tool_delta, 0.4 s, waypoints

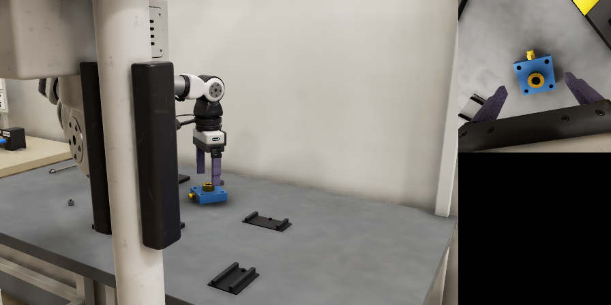R -53 361 1168, -1 100 -1, -38 0 93, 104. Base. Camera 430, 0 25 97, 100 0 0

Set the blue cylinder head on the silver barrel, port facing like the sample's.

R498502549500500500500 B500500500
